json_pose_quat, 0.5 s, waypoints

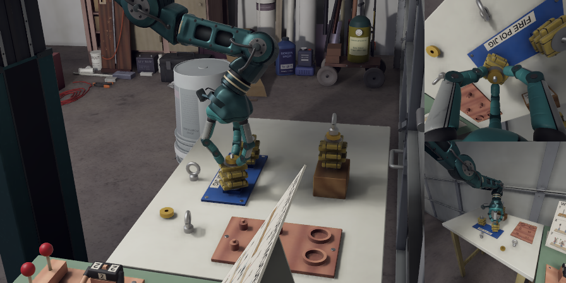R 522 18 91, 0 0 -100, 75 66 0, 34, tips 0 -25 153, 23 13 153, -21 12 152. Base. Camera 1071 -977 647, -47 78 -42, 87 49 -5
{"arm": {"position": [0.522, 0.018, 0.091], "rotation": [0.001, -0.412, -0.911, -0.001], "gripper": 0.034, "thumb": [0.000, -0.025, 0.153], "index": [0.023, 0.013, 0.153], "middle": [-0.021, 0.012, 0.152]}, "base": [0.000, 0.000, 0.000]}

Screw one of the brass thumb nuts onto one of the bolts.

{"arm": {"rotation": [0.001, -0.414, -0.910, -0.001], "gripper": 0.026, "thumb": [0.000, -0.019, 0.152], "index": [0.018, 0.011, 0.152], "middle": [-0.018, 0.011, 0.152]}, "base": [0.000, 0.000, 0.001]}
